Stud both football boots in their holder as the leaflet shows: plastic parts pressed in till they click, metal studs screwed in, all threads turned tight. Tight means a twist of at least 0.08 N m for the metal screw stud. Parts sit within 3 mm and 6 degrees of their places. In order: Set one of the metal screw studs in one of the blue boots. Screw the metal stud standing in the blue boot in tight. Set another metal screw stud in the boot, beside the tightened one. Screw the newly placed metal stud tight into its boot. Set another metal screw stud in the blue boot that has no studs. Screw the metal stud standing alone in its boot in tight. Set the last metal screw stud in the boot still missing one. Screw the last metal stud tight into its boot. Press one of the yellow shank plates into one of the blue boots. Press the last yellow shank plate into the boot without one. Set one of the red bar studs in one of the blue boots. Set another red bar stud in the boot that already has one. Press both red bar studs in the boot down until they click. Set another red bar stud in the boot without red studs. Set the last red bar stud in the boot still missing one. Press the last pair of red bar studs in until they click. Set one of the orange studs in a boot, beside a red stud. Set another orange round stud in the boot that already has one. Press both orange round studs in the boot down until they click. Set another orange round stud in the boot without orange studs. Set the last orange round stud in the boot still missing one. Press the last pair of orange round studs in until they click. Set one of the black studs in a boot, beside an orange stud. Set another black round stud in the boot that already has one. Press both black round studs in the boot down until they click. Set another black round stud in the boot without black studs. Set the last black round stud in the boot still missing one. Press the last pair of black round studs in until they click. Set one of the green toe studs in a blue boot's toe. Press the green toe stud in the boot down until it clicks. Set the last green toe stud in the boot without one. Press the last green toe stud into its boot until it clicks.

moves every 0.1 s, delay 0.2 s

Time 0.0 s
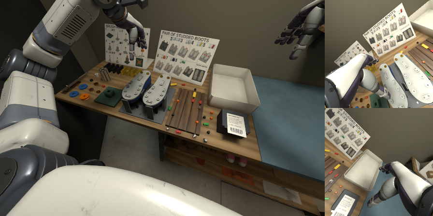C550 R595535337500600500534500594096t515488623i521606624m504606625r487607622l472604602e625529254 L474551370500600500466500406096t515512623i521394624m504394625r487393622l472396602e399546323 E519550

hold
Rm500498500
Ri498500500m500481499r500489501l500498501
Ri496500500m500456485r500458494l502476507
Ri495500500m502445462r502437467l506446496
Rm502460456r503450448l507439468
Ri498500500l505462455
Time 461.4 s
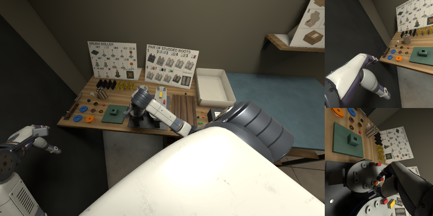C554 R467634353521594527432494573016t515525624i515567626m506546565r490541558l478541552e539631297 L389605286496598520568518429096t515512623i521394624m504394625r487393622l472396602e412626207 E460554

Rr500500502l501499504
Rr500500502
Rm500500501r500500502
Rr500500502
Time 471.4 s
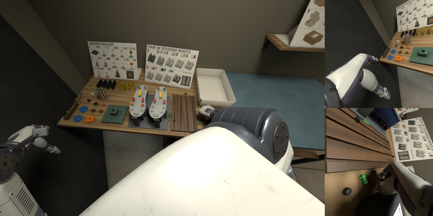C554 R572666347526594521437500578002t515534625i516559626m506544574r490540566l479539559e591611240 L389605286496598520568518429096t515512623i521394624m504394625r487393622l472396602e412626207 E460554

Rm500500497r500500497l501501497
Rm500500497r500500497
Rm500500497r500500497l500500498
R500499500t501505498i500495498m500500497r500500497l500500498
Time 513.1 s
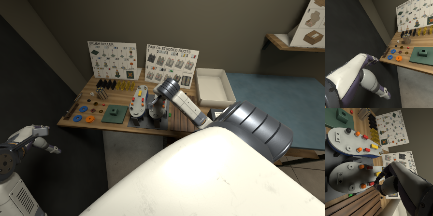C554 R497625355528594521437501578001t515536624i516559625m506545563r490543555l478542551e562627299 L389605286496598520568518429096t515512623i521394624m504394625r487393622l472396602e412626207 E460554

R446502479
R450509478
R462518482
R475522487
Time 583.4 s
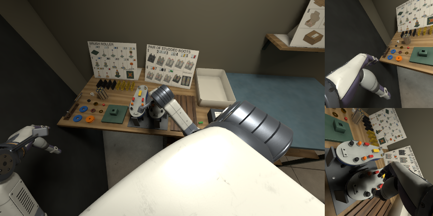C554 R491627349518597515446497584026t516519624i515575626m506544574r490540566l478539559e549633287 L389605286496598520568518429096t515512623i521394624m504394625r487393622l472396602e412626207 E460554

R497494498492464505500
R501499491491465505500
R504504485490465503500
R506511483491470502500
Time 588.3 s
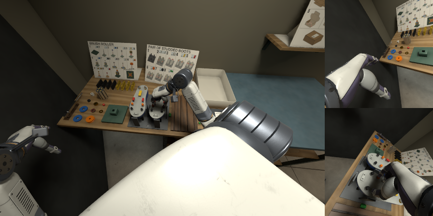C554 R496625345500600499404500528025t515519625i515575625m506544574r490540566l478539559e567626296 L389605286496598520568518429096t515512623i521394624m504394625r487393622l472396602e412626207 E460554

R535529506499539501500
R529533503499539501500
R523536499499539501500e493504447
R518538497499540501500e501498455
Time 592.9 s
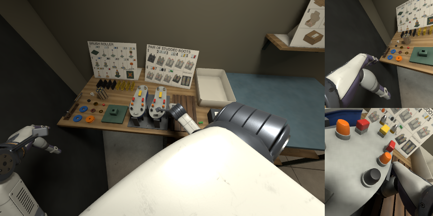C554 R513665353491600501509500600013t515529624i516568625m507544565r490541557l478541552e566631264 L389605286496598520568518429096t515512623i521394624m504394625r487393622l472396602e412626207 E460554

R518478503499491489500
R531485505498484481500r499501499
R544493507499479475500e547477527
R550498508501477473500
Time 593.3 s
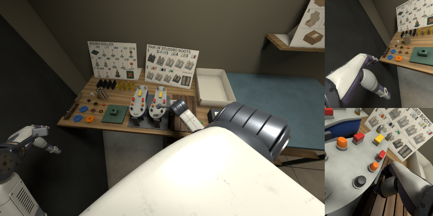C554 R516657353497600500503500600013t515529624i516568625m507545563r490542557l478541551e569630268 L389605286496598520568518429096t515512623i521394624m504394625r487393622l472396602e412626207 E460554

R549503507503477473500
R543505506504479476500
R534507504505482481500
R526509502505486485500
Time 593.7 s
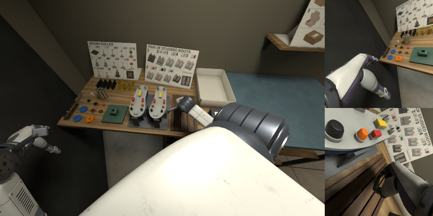C554 R535655356532595505475504597013t515529624i516568625m507545563r490542556l478541551e587620276 L389605286496598520568518429096t515512623i521394624m504394625r487393622l472396602e411626207 E460554

R517511501504489489500
R511512500503492492500
R505512501502496496500
R502512500
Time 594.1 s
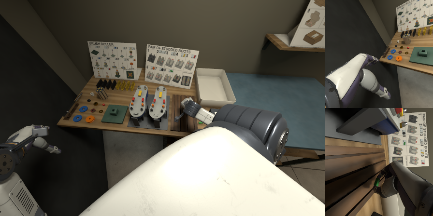C554 R547658358550585519456506590013t515529624i516568625m507545563r490542556l478541551e598611275 L389605286496598520568518429096t515512623i521394624m504394625r487393622l472396602e412626207 E460554

R500508500
R500504500500500500500
hold
R500500500
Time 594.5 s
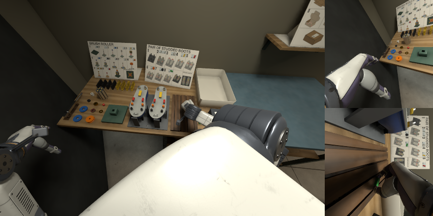C554 R548662358552583522453506588013t515529624i516568625m507545563r490542556l478541551e599611274 L389605286496598520568518429096t515512623i521394624m504394625r487393622l472396602e412626207 E460554

hold
Rt501507498i501493498
Rt500499500i500499500
Rt500498500i500502500
Rt500496500i500504500
Rt500492500i500507500m500499503r500499502l500499502
Ri500507500m500499506r501497503l500499504
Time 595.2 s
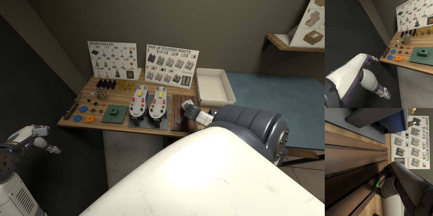C554 R548662358552583522453506588016t515526624i515570625m507545563r490542556l478541551e599611274 L389605286496598520568518429096t515512623i521394624m504394625r487393622l472396602e412626207 E460554

Rt500496500m500500506r500498506l500499503
Ri499504501m500500506r500499504l501499505
Rm500500505l501499504
Rm500499504r500500502l501499504
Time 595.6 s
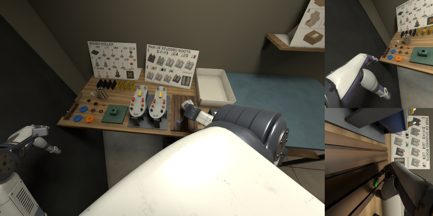C554 R548662358552583522453506588026t515519624i515577625m507544569r490540561l478540555e599611274 L389605286496598520568518429096t515512623i521394624m504394625r487393622l472396602e412626207 E460554

R500497500r500500502
R500492500r500500502
R500486500500501502500i500497499r500500502
R500482500499503507500i500496499r500500502
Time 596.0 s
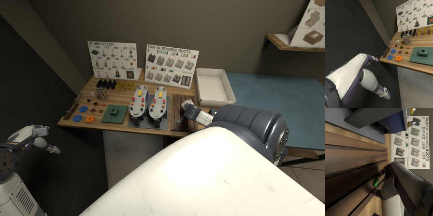C554 R548662358552583522453506588027t515519624i514579626m507543574r490540564l479539559e599611274 L389605286496598520568518429096t515512623i521394624m504394625r487393622l472396602e412626207 E460554

R500482500499505510500
R500485501499506511500
R500491501499505509500
hold
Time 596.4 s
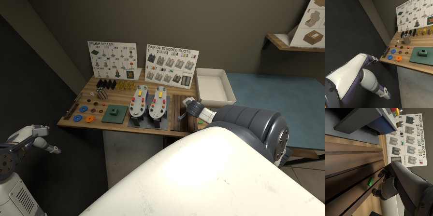C554 R548655358545587519457502590025t515519624i514575625m507543574r490540566l479539559e600609273 L389605286496598520568518429096t515512623i521394624m504394625r487393622l472396602e412626207 E460554

R500499500
hold
hold
R499502499503499495500e499500502
R498503499506498489500
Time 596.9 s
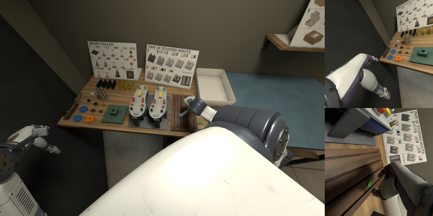C554 R548654358540590517460500592025t515519624i514575625m507543574r490540566l479539559e600609272 L389605286496598520568518429096t515512623i521394624m504394625r487393622l472396602e412626207 E460554

R498504499508497484500
R498504499508496483500
R498505499508496483500
R498506498509497483500
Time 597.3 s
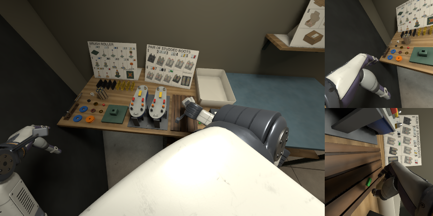C554 R548655358555579527456500590025t515519624i514575625m507543574r490540566l479539559e598612273 L389605286496598520568518429096t515512623i521394624m504394625r487393622l472396602e412626207 E460554

R498507498509497484500
R499509498508497485500
R499513499506497490500
R500517500503499494500
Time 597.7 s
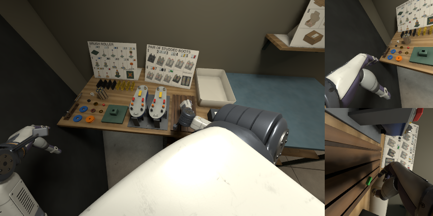C554 R548656358568564536453500588025t515519624i514575625m507543574r490540566l479539559e595614273 L389605286496598520568518429096t515512623i521394624m504394625r487393622l472396602e412626207 E460554

R500517500
R500513500
R500507500
R500503500e502498503
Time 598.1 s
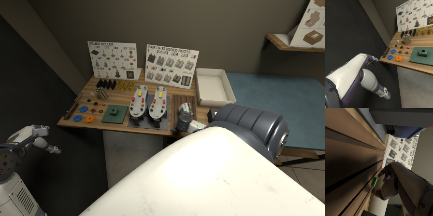C554 R548662358572557539452500588025t515519624i514575625m507543574r490540566l479539559e592617272 L389605286496598520568518429096t515512623i521394624m504394625r487393622l472396602e412626207 E460554

Re502498503
hold
hold
Rt500505500i500496500
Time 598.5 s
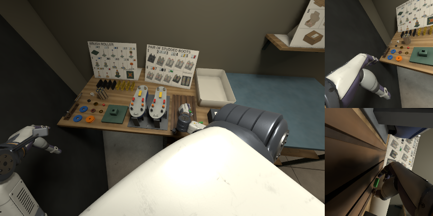C554 R548663358572557539452500588025t515519624i514575625m507543574r490540566l479539559e592617272 L389605286496598520568518429096t515512623i521394624m504394625r487393622l472396602e412626207 E460554

hold
Rt500505500i500496500
Rt500504500i500496500
Rt500504500i500496500
Rt500504500i500496500
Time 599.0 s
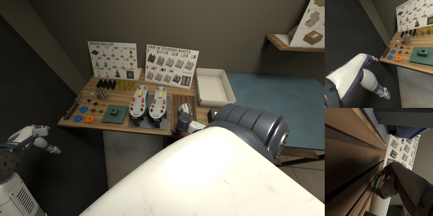C554 R548663358572557539452500588018t515524624i515571625m507543574r490540566l479539559e592617273 L389605286496598520568518429096t515512623i521394624m504394625r487393622l472396602e412626207 E460554

Rt500502500i500498500
Rt500505499i501495499
Rt501510497i502490497m500500497r500500497l500500498
Rt501514496i502486496l501500497
Rm500500497r500500497
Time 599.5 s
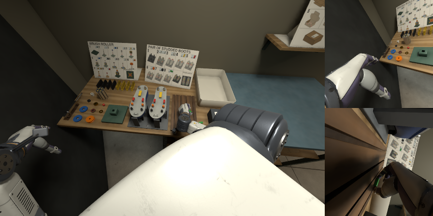C554 R548663358572557539452500588014t515527625i515569625m507543574r490540566l479539559e592617273 L389605286496598520568518429096t515512623i521394624m504394625r487393622l472396602e412626207 E460554

Rt501514496m500500497r500500497l501501497
Ri502487497m500500497r500500497
Rm500500497r500500497l500500498
Rm500500497r500501497l500500498
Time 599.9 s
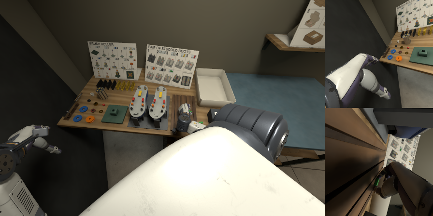C554 R548663358572557539452500588012t515528624i515568625m507543569r490540562l479540556e592617272 L389605286496598520568518429096t515512623i521394624m504394625r487393622l472396602e412626207 E460554

R500499500
R500493500m500500497r500501498l500501498
R499486500500499501500
R496477500498497504500
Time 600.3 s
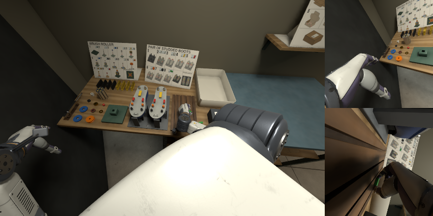C554 R548663358572557539452500588012t515528624i515568625m507543565r490541558l479540553e592616273 L389605286496598520568518429096t515512623i521394624m504394625r487393622l472396602e412626207 E460554

R492469499495494508500t502512497m500501499r500501499l500501499
R481460497489489515500
R469453496484484522500e527470524
R457452493480481525500t501513497m500501499r499501499l500501499e523468536
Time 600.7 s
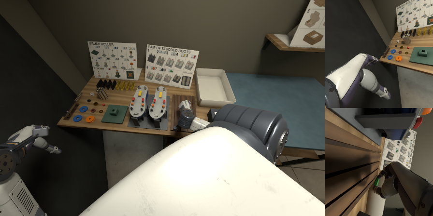C554 R545654358565564541447500585013t515528624i515568625m507544564r490541557l478541552e596614273 L389605286496598520568518429096t515512623i521394624m504394625r487393622l472396602e412626207 E460554

R450456491478480524500
R444461490476480522500
R441465489475481521500
R438470488475481519500
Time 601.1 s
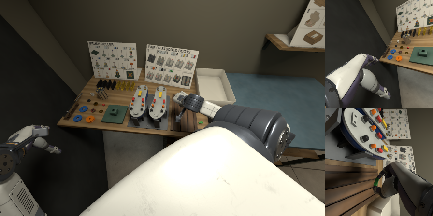C554 R524635354527592530425501566013t516528624i515568625m507545563r490542556l478542551e604601290 L389605286496598520568518429096t515512623i521394624m504394625r487393622l472396602e412626207 E460554

R436475488474482517500
R436481488474483515500
R434484488473484513500e452513546
R433490486473484511500e440525537
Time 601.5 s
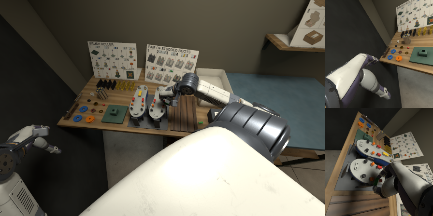C554 R502626349503600504412500548013t516528624i515568625m507545563r490542556l478542551e599598306 L389605286496598520568518429096t515512623i521394624m504394625r487393622l472396602e412626207 E460554

R431496486473483510500e431529529
R431506485473483508500e427529520
R435515485473484507500
R452523488479487505500
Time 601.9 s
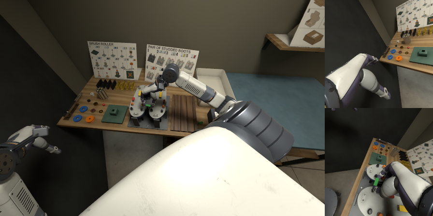C554 R476623342492594468404500527013t516528624i515568625m507545563r490542556l478542551e578605322 L389605286496598520568518429096t515512623i521394624m504394625r487393622l472396602e412626207 E460554

R471526493486492503500
R488519497494496501500
hold
hold
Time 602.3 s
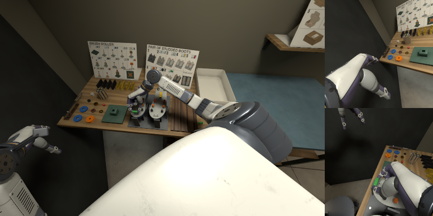C554 R459631337494582443401500511013t516528624i515568625m507545563r490542556l478542551e555614325 L389605286496598520568518429096t515512623i521394624m504394625r487393622l472396602e412626206 E460554

hold
hold
R501502504497501501500
R502504507494502502500
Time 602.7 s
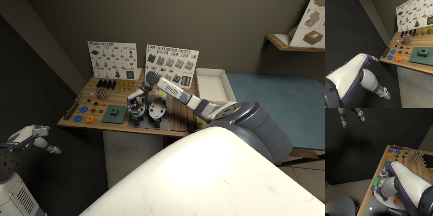C554 R458632337494582444401500510013t516528624i515568625m507545563r490542556l478542551e554614325 L389605286496598520568518429096t515512623i521394624m504394625r487393622l472396602e412626207 E460554

R502505508493502503500
R502505507493501502500
R501503505
R500501502498500501500
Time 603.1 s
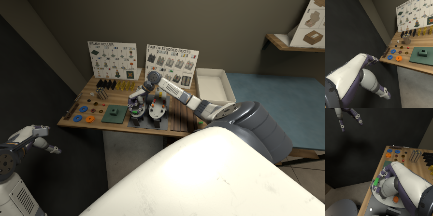C554 R459633339490578438401498513013t516528624i515568625m507545563r490542556l478542551e554614324 L389605286496598520568518429096t515512623i521394624m504394625r487393622l472396602e412626207 E460554

hold
hold
hold
hold
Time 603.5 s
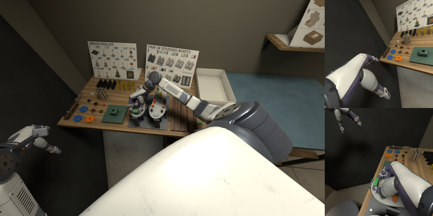C554 R459633340489576436401497513013t516528624i515568625m507545563r490542556l478542551e554615324 L389605286496598520568518429096t515512623i521394624m504394625r487393622l472396602e412626207 E460554

R500501500500500499500
R500502500501499499500
R500503500
R500503500
R500504500
R500504500
